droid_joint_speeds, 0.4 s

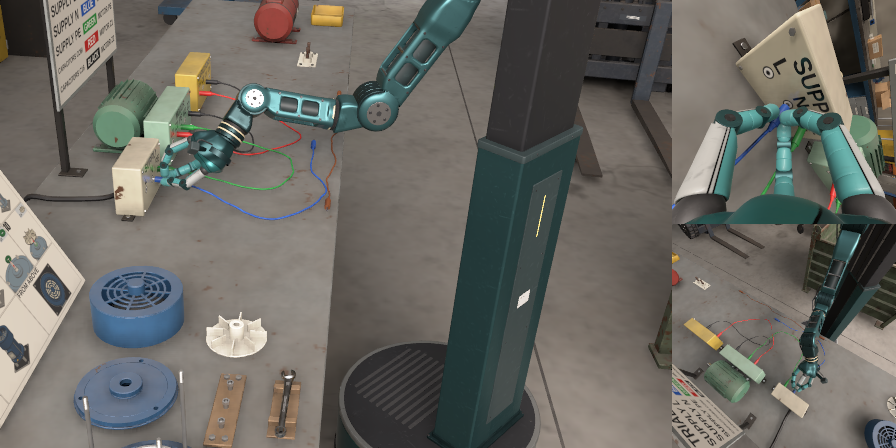R joints -53 25 75 30 -64 49, 436 513 62, 63 56 -54, 78 -46 43, 6, tips 0 -15 152, 3 2 146, -13 8 152. Torso joints 713. Base. Camera -839 1387 815, 58 -65 -49, -72 -69 5

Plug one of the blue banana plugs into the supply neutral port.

[0.00, -0.01, 0.01, 0.01, 0.02, -0.01, 0.94, 0.000, -0.005, 0.001, 0.005, 0.002, 0.000, -0.003, 0.002, 0.001, 0.000, 0.000, 0.000, 0.000]
